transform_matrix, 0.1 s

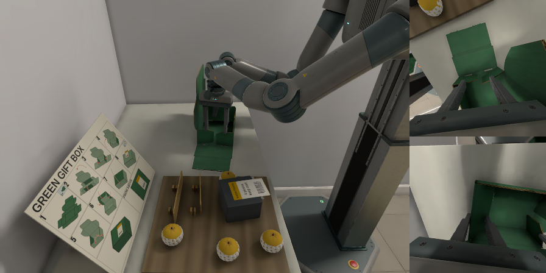R 577 -246 60, 20 -2 -98, 15 99 1, 42. L 582 -51 85, -1 -1 -100, 96 -28 -1, 71. Base. Camera 635 897 689, 0 -83 -56, -100 1 -1
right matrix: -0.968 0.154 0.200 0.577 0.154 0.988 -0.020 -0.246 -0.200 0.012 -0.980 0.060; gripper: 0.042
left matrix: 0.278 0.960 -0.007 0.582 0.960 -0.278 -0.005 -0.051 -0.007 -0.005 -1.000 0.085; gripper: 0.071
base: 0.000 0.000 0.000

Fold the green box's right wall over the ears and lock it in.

right matrix: -0.979 0.155 0.133 0.584 0.153 0.988 -0.022 -0.253 -0.135 -0.001 -0.991 0.035; gripper: 0.037
left matrix: 0.275 0.962 -0.002 0.579 0.962 -0.275 0.001 -0.046 0.000 -0.002 -1.000 0.066
